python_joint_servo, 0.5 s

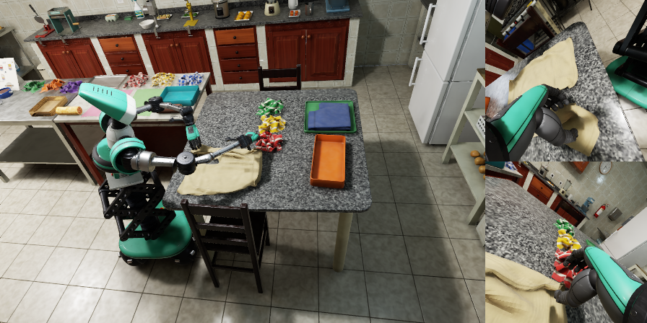R joints 90 38 -77 45 122 -48 -55, 745 -250 865, 21 22 -95, 69 65 30, 53, tips 15 13 124, 21 81 126, 4 81 125, -13 81 122, -28 83 109. L joints 89 24 -75 100 92 -80 -35, 441 -39 873, 10 20 -97, 28 93 22, 53, tips 14 -13 124, 21 -81 125, 4 -81 125, -13 -81 122, -27 -84 109. Torso joints 175. Base. Camera 154 -1626 2109, 26 69 -68, 88 -46 -13
right.servo_j([1.578, 0.668, -1.352, 0.791, 2.136, -0.836, -0.956])
right.gripper.move(0.053)
right.move_thumb(0.015, 0.013, 0.124)
right.move_index(0.021, 0.081, 0.126)
right.move_middle(0.004, 0.081, 0.125)
right.move_ring(-0.013, 0.081, 0.122)
right.move_little(-0.028, 0.083, 0.109)
left.servo_j([1.555, 0.425, -1.314, 1.741, 1.600, -1.391, -0.608])
left.gripper.move(0.053)
left.move_thumb(0.014, -0.013, 0.124)
left.move_index(0.021, -0.081, 0.125)
left.move_middle(0.004, -0.081, 0.125)
left.move_ring(-0.013, -0.081, 0.122)
left.move_little(-0.027, -0.084, 0.109)
torso.move(0.175)
base.move(0.000, 0.000, 0.000)

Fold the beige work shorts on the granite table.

right.servo_j([1.568, 0.510, -1.258, 0.492, 2.218, -0.993, -1.222])
right.move_index(0.021, 0.080, 0.126)
right.move_middle(0.004, 0.080, 0.125)
left.servo_j([1.566, 0.324, -1.331, 1.624, 1.645, -1.478, -0.830])
left.move_thumb(0.015, -0.013, 0.124)
left.move_little(-0.027, -0.083, 0.109)
